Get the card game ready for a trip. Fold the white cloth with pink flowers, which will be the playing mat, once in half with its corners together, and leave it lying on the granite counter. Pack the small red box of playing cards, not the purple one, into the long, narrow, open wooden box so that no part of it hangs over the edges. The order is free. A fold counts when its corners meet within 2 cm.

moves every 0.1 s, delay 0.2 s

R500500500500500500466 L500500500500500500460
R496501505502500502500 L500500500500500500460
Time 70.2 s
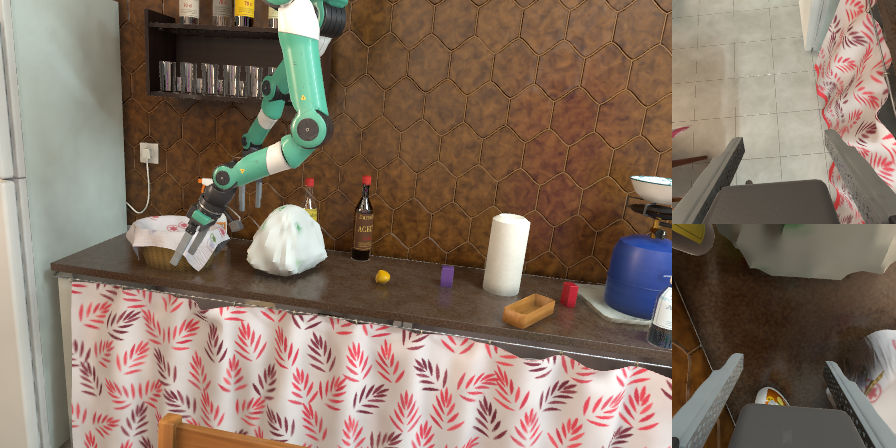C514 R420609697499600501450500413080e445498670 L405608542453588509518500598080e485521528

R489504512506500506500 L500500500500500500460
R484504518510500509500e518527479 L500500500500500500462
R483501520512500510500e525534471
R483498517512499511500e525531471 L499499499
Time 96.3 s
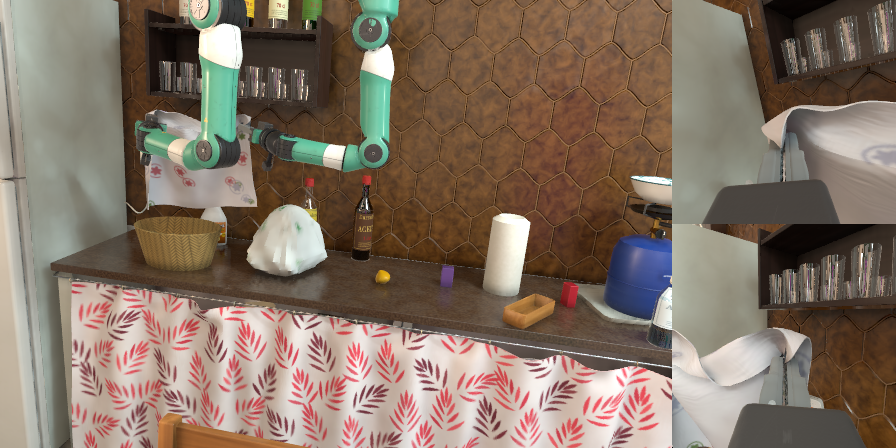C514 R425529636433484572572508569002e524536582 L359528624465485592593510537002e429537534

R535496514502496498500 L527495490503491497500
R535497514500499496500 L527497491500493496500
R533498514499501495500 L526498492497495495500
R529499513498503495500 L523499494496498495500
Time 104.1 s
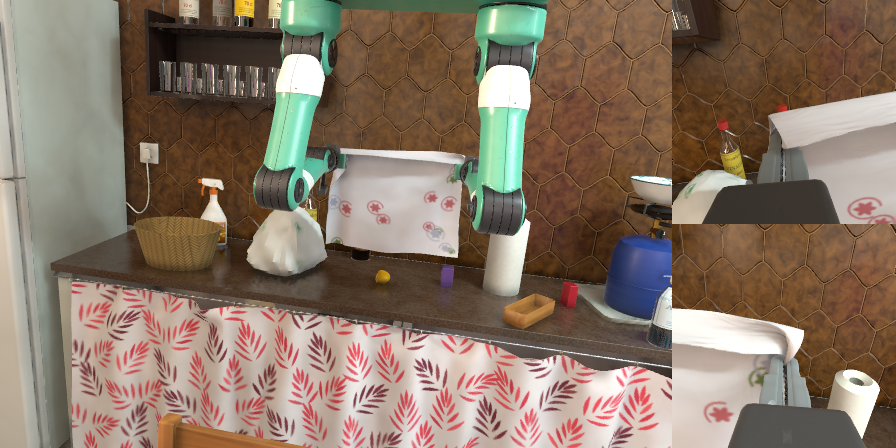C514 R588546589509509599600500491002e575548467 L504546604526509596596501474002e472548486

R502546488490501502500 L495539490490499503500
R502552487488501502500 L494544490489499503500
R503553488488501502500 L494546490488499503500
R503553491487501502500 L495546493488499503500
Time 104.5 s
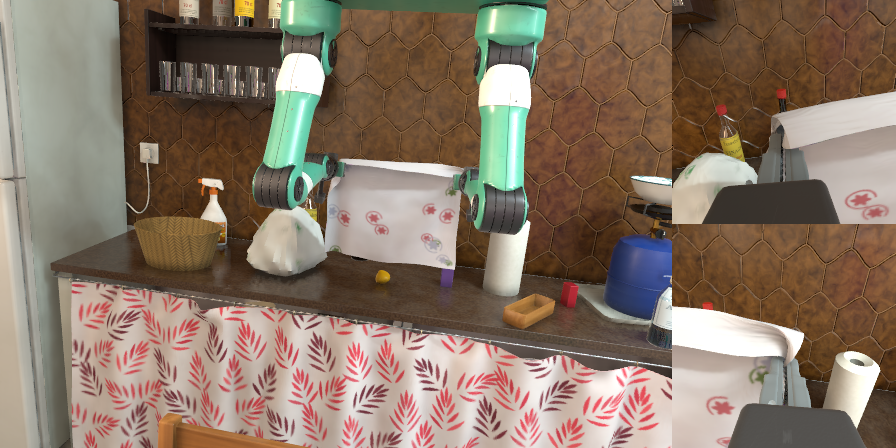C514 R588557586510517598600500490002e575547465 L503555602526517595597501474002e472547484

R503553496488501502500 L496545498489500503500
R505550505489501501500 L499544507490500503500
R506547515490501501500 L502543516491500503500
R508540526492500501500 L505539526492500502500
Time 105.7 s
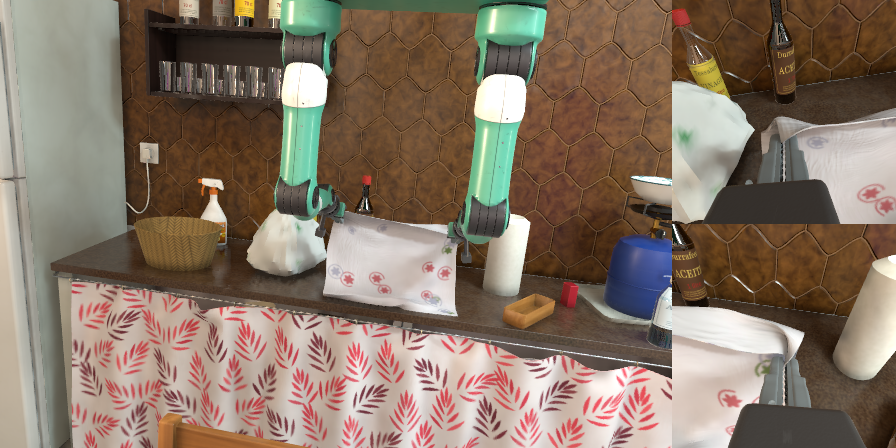C514 R594603607509547588599500490002e578556495 L506597623523548585596501473002e480556512

R506533536493500499500 L509534535493501502500
R506533533491499499500 L509534532492501503500
R505533529489499500500 L508534529491501504500
R503532522486498501500 L507534522489502505500
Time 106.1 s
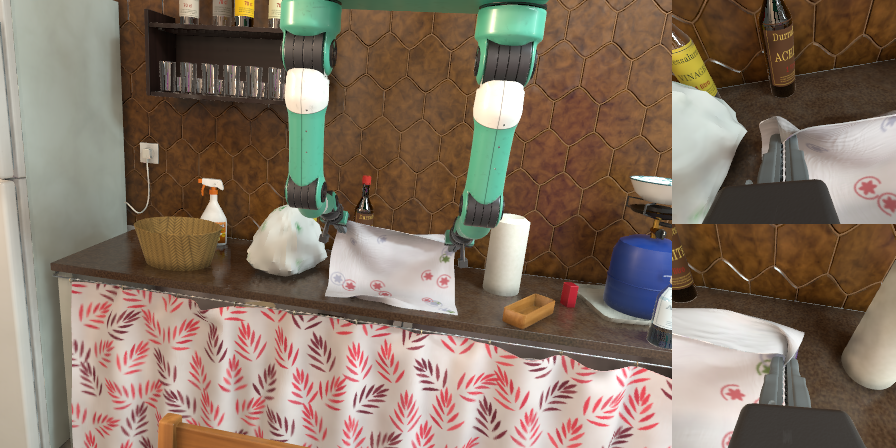C514 R596614621509552585600498490002e581556515 L509609637524554581596501472002e483556531

R501531514483498501500 L505535514486502506500
R499530500481497501500 L501535500484503506500
R498529486481497501500 L497534488484503506500
R496529472482496503500 L492533473485504505500
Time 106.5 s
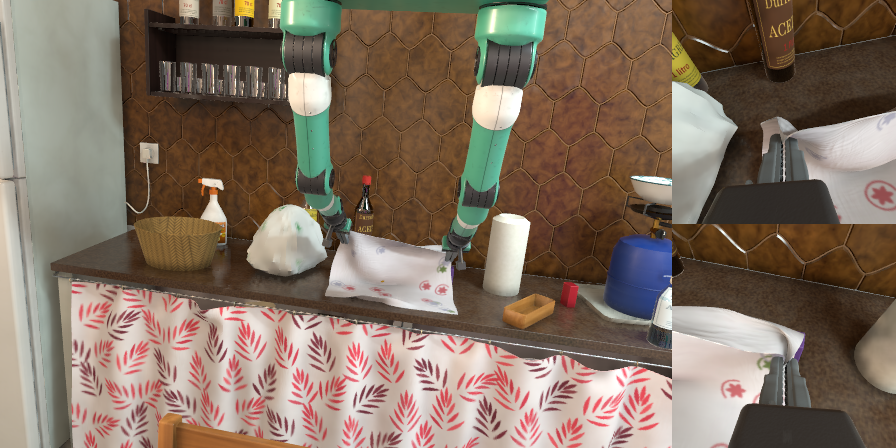C514 R597626631508565576600497493002e585548536 L511622647522565573595502470002e487550550

R495527464484496503500 L490531463486504505500
R493522459487496503500 L488528456488504504500
R493518456490496503500 L487524453490504503500
R493515455492496502500 L487521451491504502500
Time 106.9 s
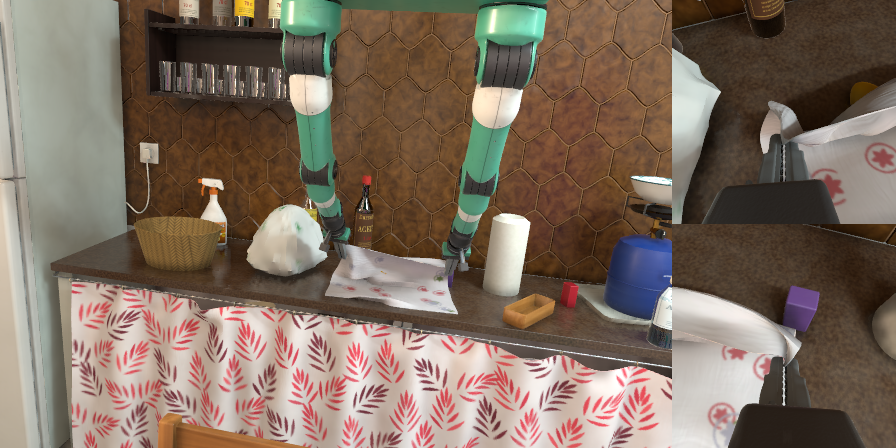C514 R596636623503580560600498498002e586544542 L510634639520579558594502465002e488547556

R493512457493496501500 L487518452492504502500
R494509464495497500500 L489514460494503502500
R495506473496497500500 L492511469495502502500
R498504485 L496506483
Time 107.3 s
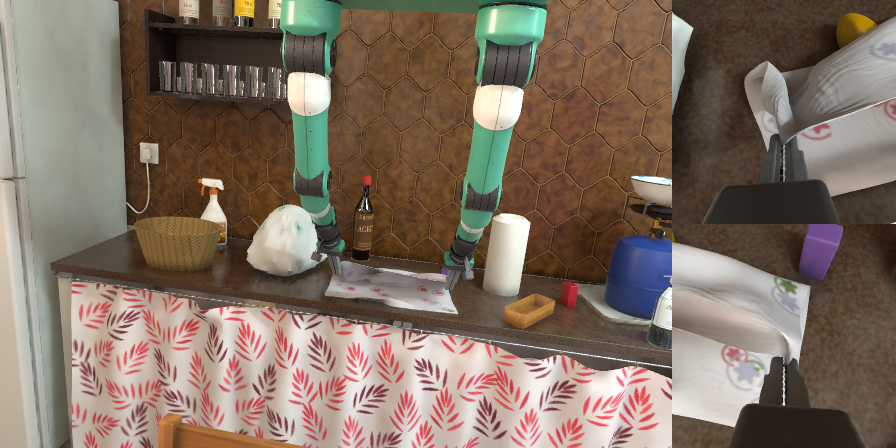C514 R594642607498587550600500503002e585552529 L505642621520586547592500460002e485553544

hold
L500500499
hold
hold
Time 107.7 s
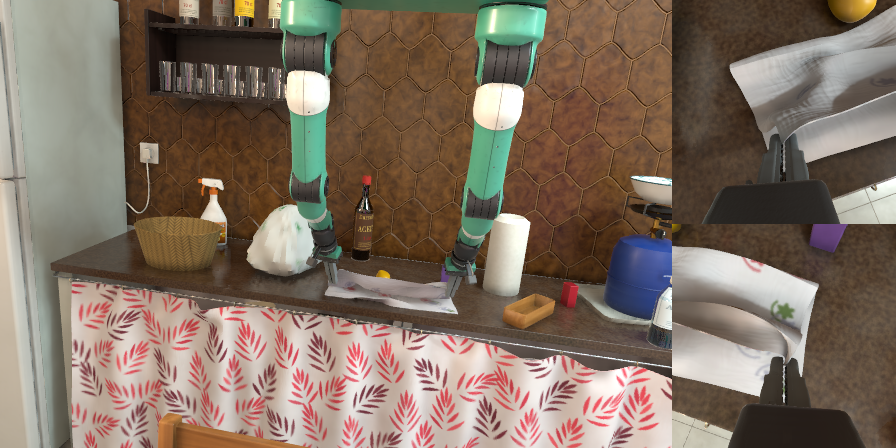C514 R593644600497588547600500506002e584554522 L503645613520588543591500458002e484554538

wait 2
R504499500 L502500499
R508498500500499500500 L503499498500499500500
R508498500 L503499498
R505499500
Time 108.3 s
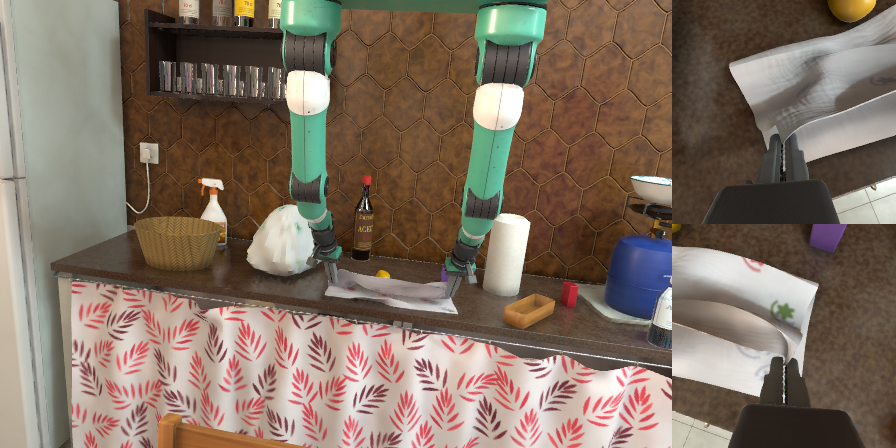C514 R593644600497588547600500506002e584554522 L504645613520588543591500458002e484554538

hold
hold
hold
hold
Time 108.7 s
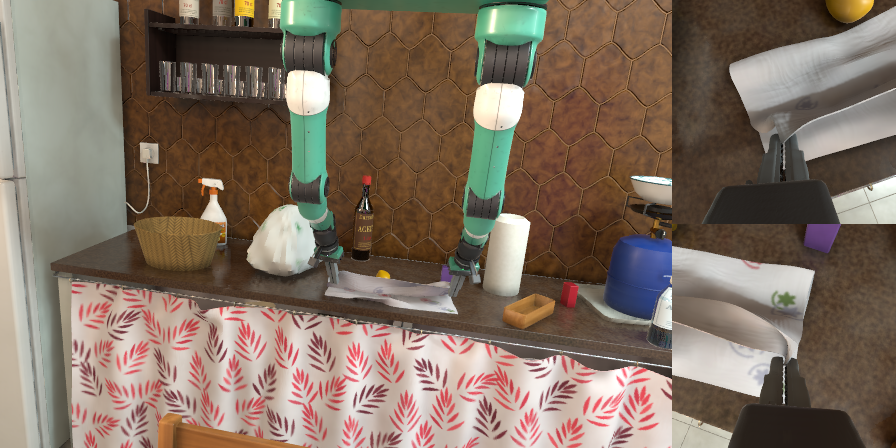C514 R595643600497588547600500507002e585553523 L504645613519588543591500459002e484555537

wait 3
R499492503504501500500 L501490504504499499500
R499483507508503500500 L502478509508497497500
R498470512514505500500 L504463515513496495500
R497460515518506500500 L505452520516495493500
R496453514519506500500 L504444521518495492500
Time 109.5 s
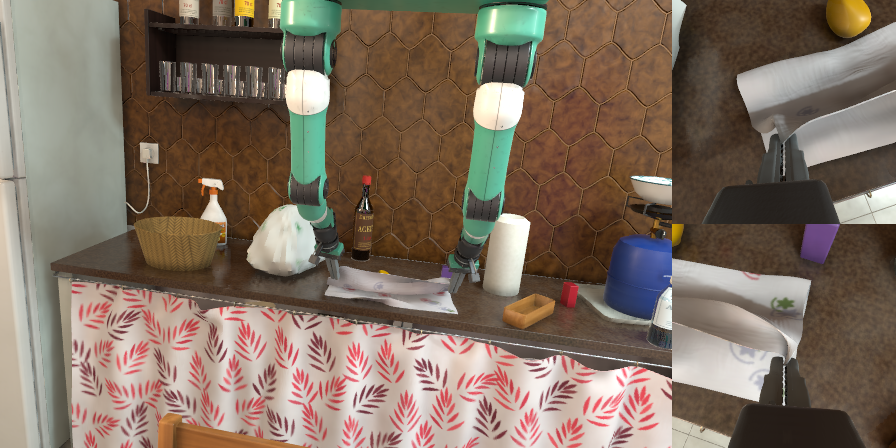C514 R595640601498585552600500505002e584554520 L505640615520585548592501461002e484555534

R496451510519505500500 L503441517518495492500
R497448502518505499500 L500440508517496493500
R496446494517504499500 L499440497516496494500
R496446485515503499500 L496442486514497495500
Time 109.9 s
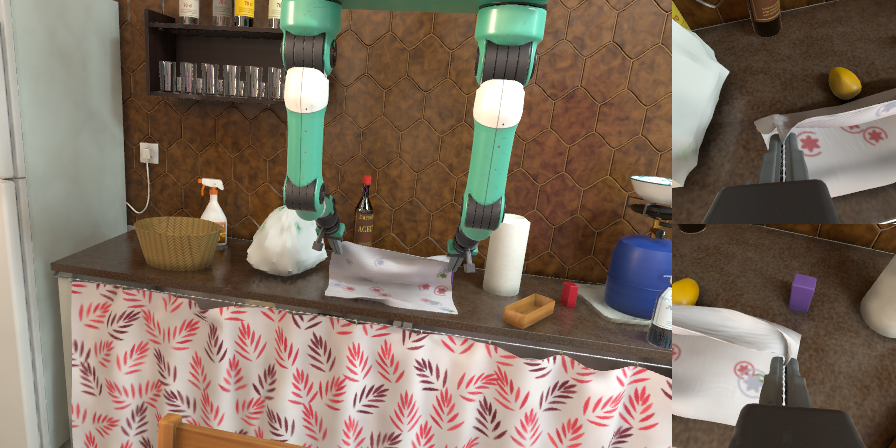C514 R594623606502571570600500497002e581556508 L506619622523571567595500467002e482557524

R496447479513503499500 L494444479512498496500
R497448476512503499500 L493446476511498496500
R496449474511503499500 L493447475511497496500
R495452470510503499500 L493449471510497496500
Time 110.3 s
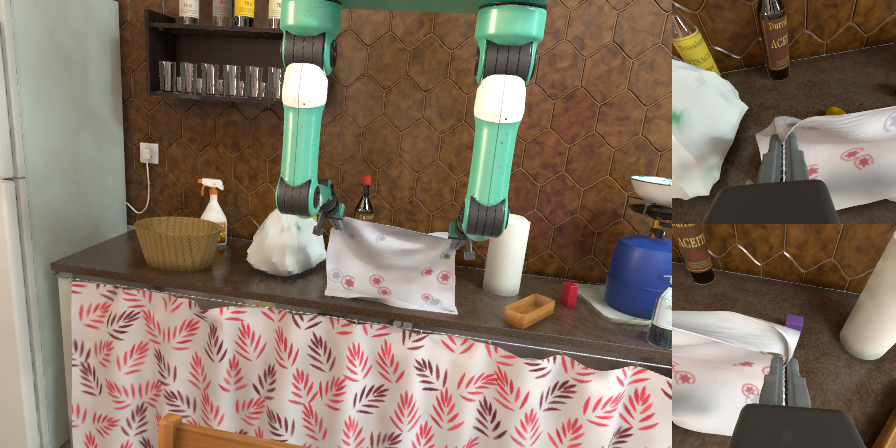C514 R592603600506558581600500493002e578556493 L504598616524558578596501471002e479556510

R494456465510502498500 L492453466509498497500
R492462459508502499500 L490460459508498498500
R491468455506502499500 L489468456506499498500
R491476459504501499500 L491477460504499499500
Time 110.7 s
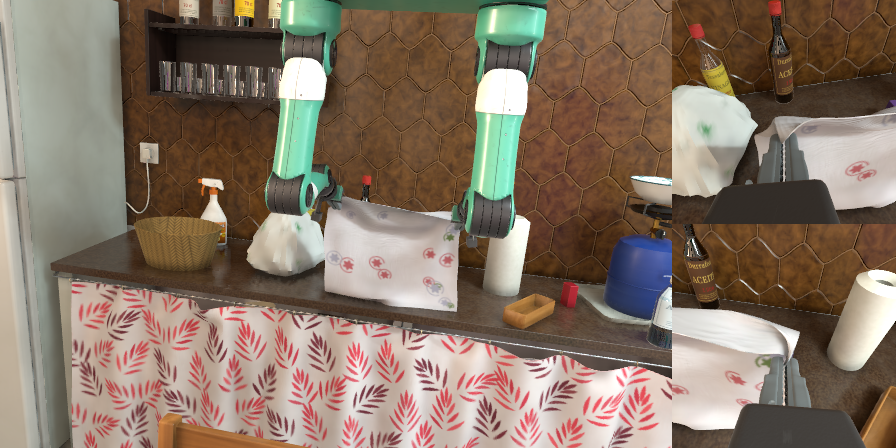C514 R591586589509547588600500490002e575552477 L502580605523547585597500474002e476552495

R494484468 L493484469503499499500
R497491483502500500500 L497491482
R499497493 L498496493
hold
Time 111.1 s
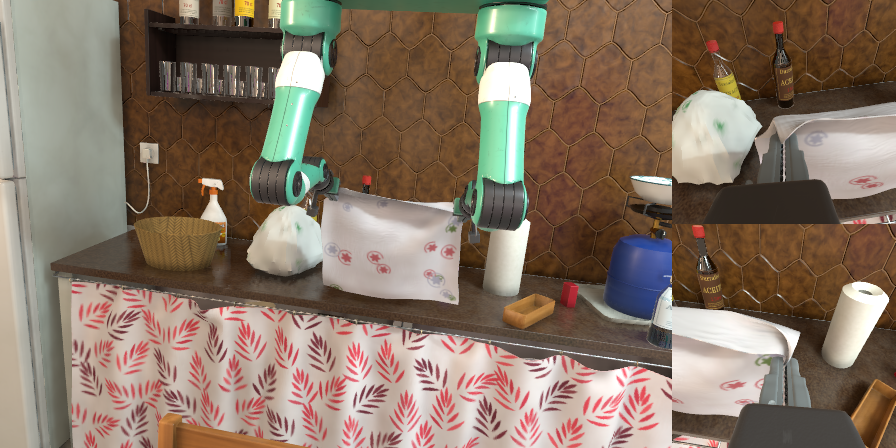C514 R588577575510543590599500489002e573544460 L499572591522542588597500475002e471544479

hold
R500500500 L500500500
hold
hold
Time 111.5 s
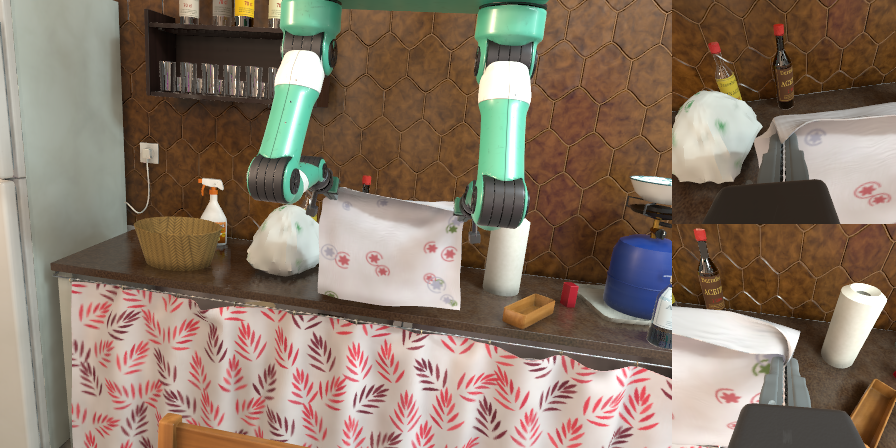C514 R588577574510542590599500489002e572543458 L499571590522542588597500475002e470542477

hold
hold
hold
hold
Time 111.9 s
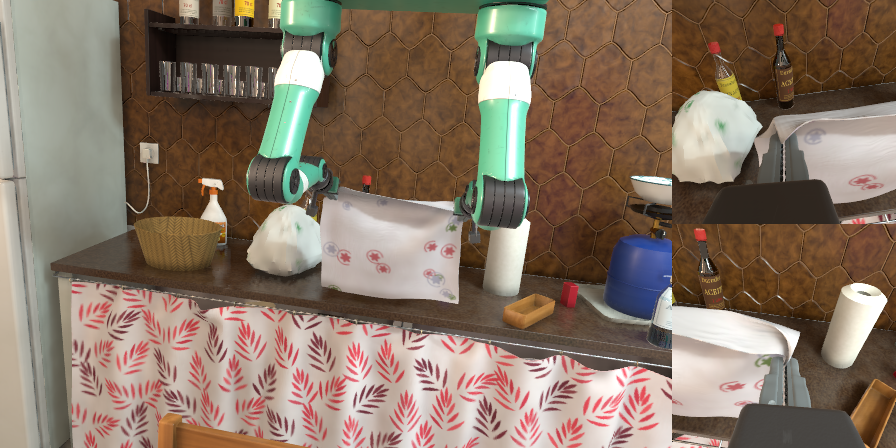C514 R588577574510542590599500489002e572543458 L499571590522542588597500475002e470542477

hold
hold
hold
hold
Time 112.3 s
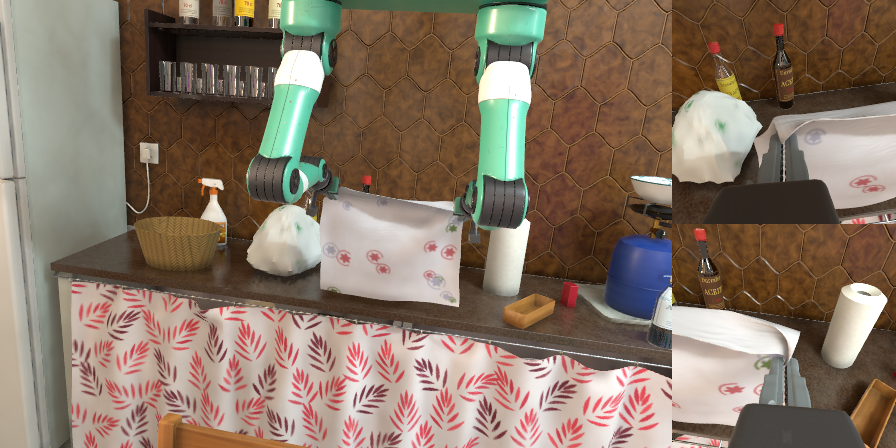C514 R588577574510542590599500489002e572543458 L499571590522542588597500475002e470542477

hold
hold
hold
hold
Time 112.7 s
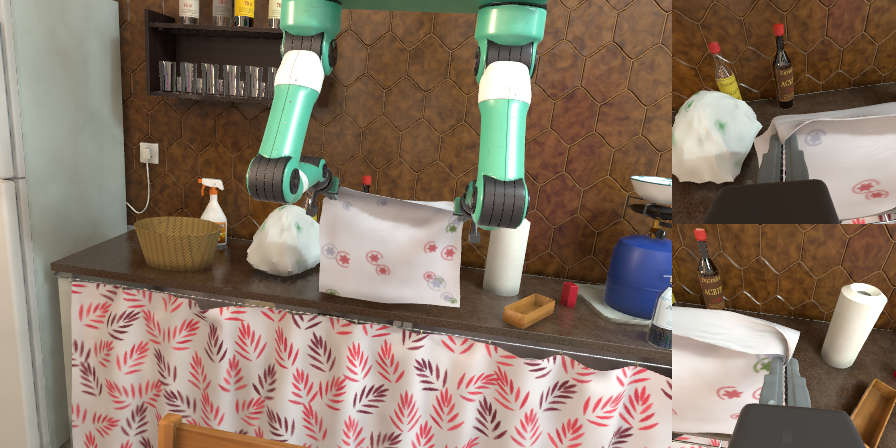C514 R588577574510542590599500489002e572543458 L499571590522542588597500475002e470542477

hold
hold
hold
hold
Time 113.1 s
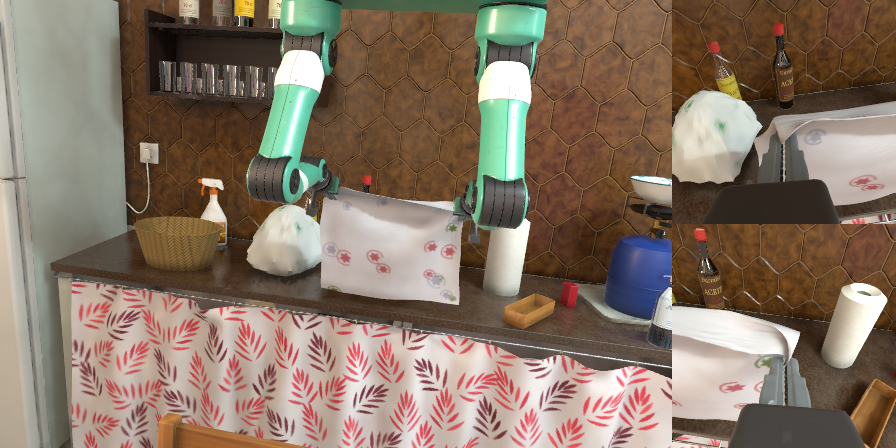C514 R588577574510542590599500489002e572543458 L499571590522542588597500475002e470542477

hold
hold
hold
hold
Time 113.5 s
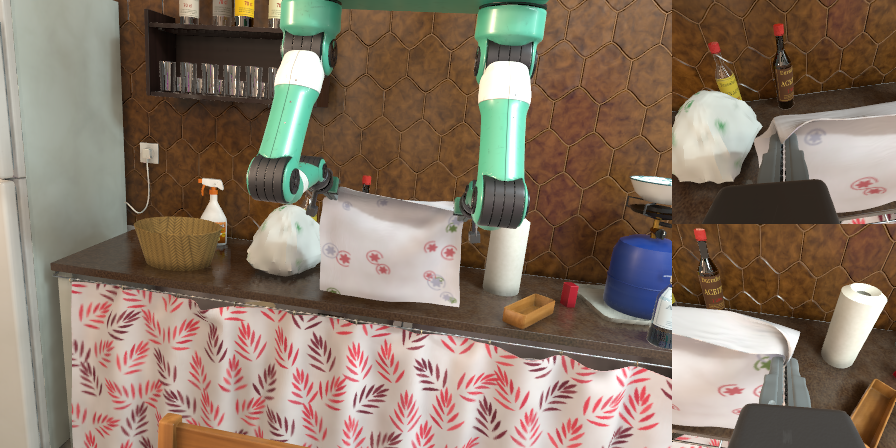C514 R588577574510542590599500489002e572543458 L499571590522542588597500475002e470542477

hold
hold
hold
hold
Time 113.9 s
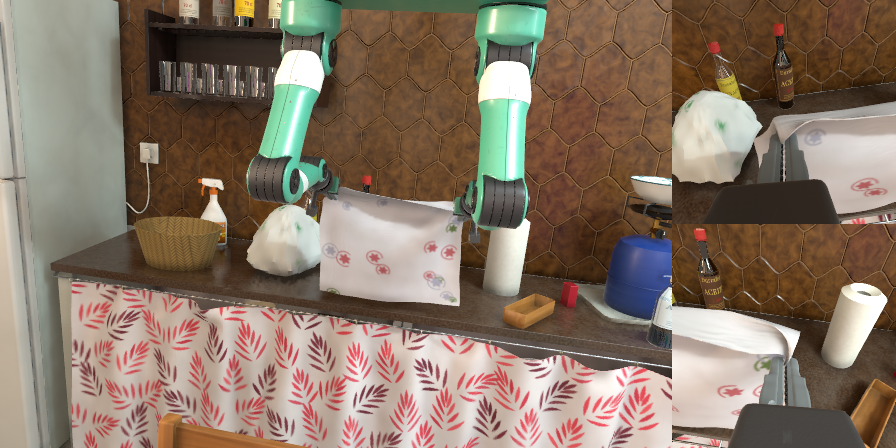C514 R588577574510542590599500489002e572543458 L499571590522542588597500475002e470542477

hold
hold
hold
hold
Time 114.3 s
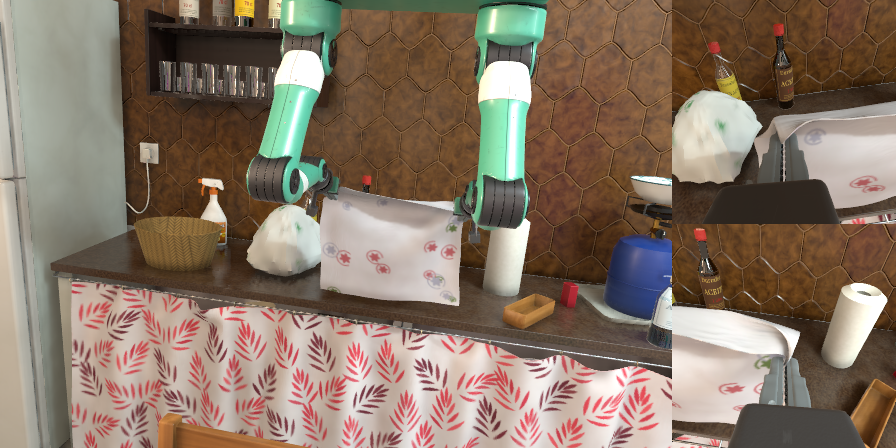C514 R588577574510542590599500489002e572543458 L499571590522542588597500475002e470542477

hold
hold
hold
hold
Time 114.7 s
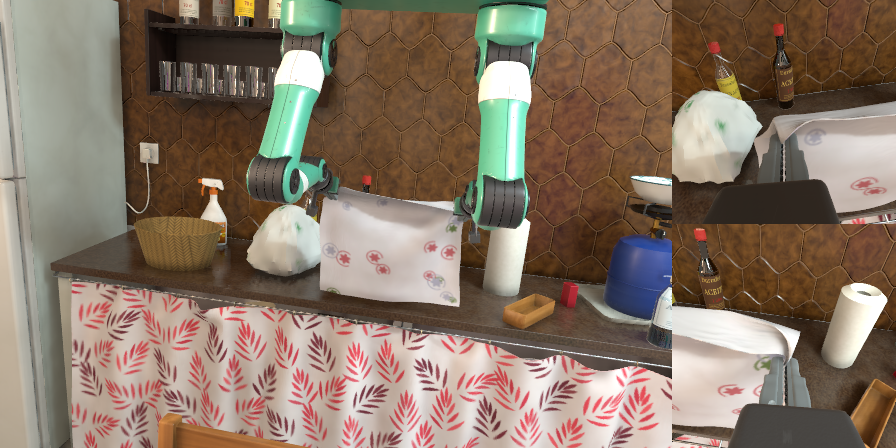C514 R588577574510542590599500489002e572543458 L499571590522542588597500475002e470542477

hold
hold
hold
hold
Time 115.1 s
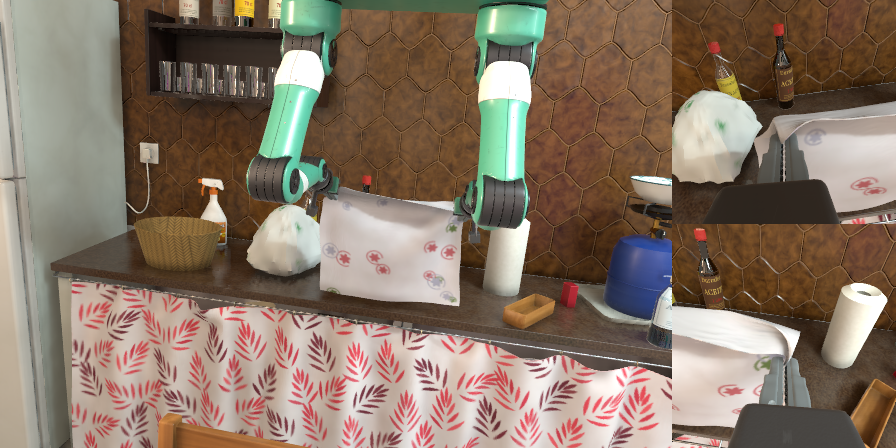C514 R588577574510542590599500489002e572543458 L499571590522542588597500475002e470542477

hold
hold
R499503494497500500500 L499502494498500501500
R498506487494500501500 L498503488495501501500
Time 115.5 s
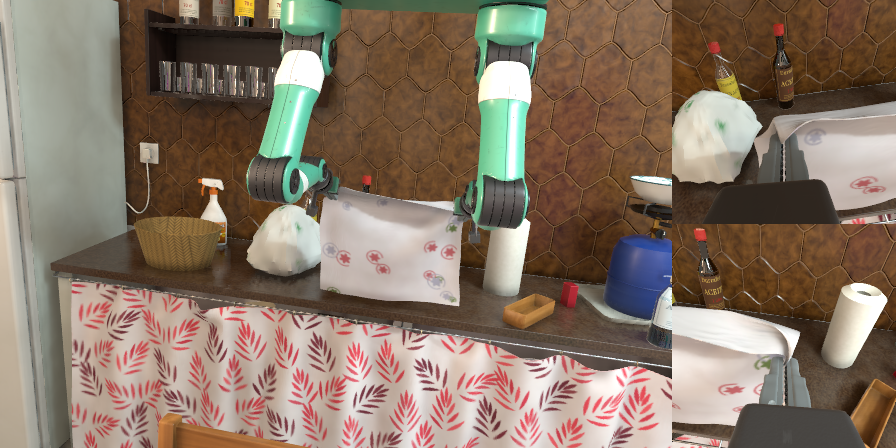C514 R588577574510542590599500489002e572543458 L499571590522542588597500475002e470542477

R496510478489500502500 L496505479492501502500
R495512474487500502500 L494507475491501502500
R494516476487500502500 L495512476490500503500
R496518481489500502500 L496516481490500503500
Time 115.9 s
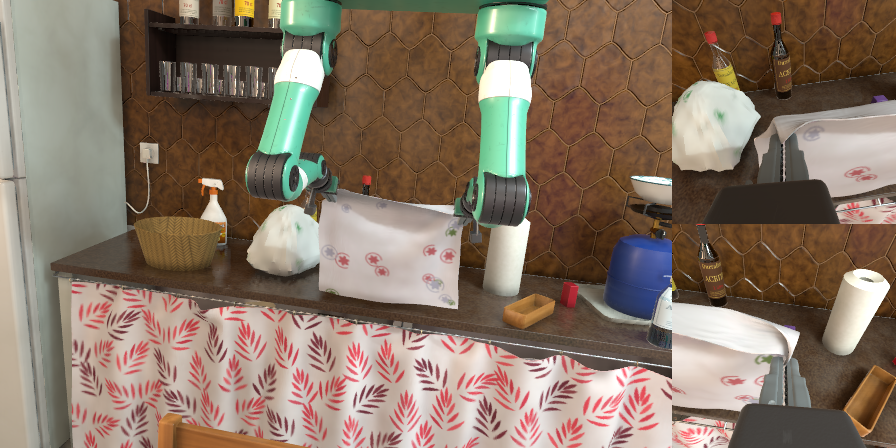C514 R587579568509551586599500489002e572541456 L498573585522548585597500474002e470540474

R498520490492500501500 L498518490491500502500
R500520497495500501500 L499519497493500502500
R502518506499500500500 L501518505
R503515514502501500500 L502516513
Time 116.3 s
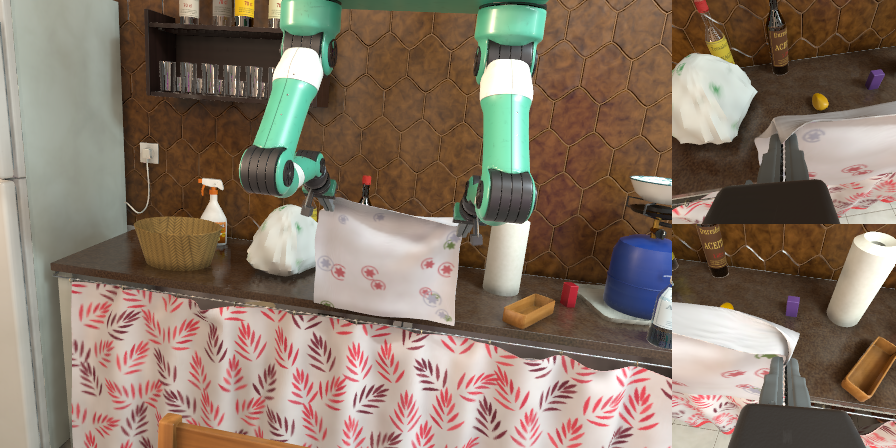C514 R586586562508561579599500489002e573539453 L497578579521558578597499474002e468538471

R505510523505501499500 L505510523503500499500
R507505531508501498500 L507505531506499498500
R508502537509501498500 L507502536508499498500
R509501539509501498500 L508501539509500498500
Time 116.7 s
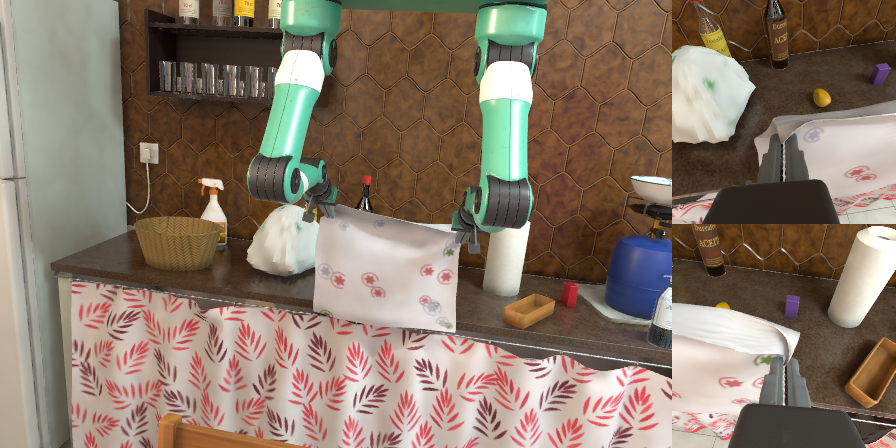C514 R587591568509559581599500489002e574543458 L498584585521559578597500474002e471542476

R510501540508500499500 L508501540508500498500
R509502540506500499500 L509502540507500498500
R509505540 L508506540
R508509537 L508509538
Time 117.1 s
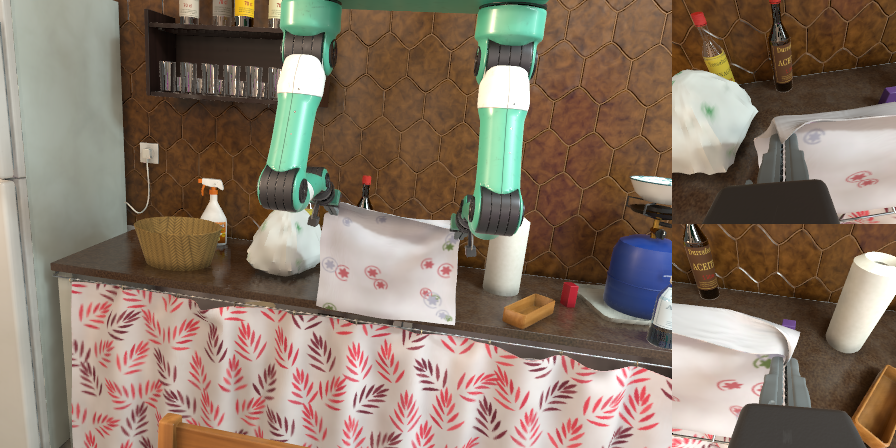C514 R590592583510549586599500488002e575549468 L501584599522550584597500475002e474548486

R507511531 L506511531499500500500
R505510522499500501500 L505510522
R503507512 L503507512
L501503505499500500500
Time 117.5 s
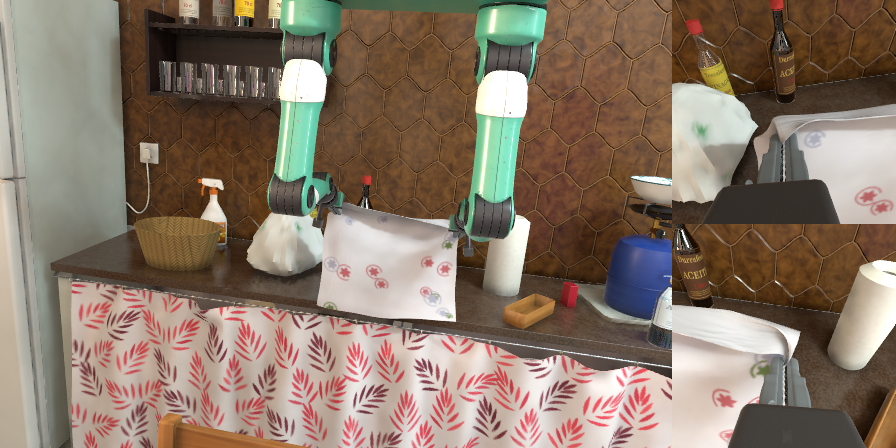C514 R592595596511548587599500488002e576554481 L503588612522548585597500475002e477554499

hold
hold
hold
hold
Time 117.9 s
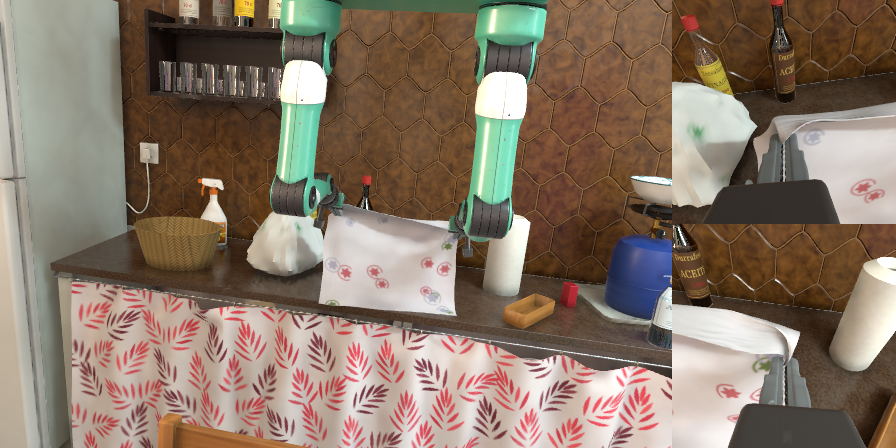C514 R592596598510548587599500488002e577555485 L504589614522549584597500475002e478555502

hold
hold
hold
hold
